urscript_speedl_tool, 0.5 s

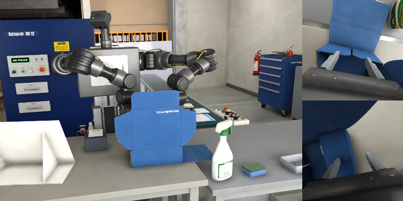R -126 479 1218, 4 97 -26, -99 1 -13, 78. L 117 496 1255, 0 100 -1, 13 -1 -99, 78. Base. Camera 626, -1 23 97, 100 3 0

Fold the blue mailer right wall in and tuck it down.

speedl(in_tool([-0.009, -0.017, 0.030, 0.00, -0.01, 0.00]), a=5) # right
rq_move(145) # right
speedl(in_tool([0.000, 0.000, 0.000, 0.00, 0.00, 0.00]), a=5) # left
rq_move(70) # left
set_base([0.000, 0.000, 0.000])
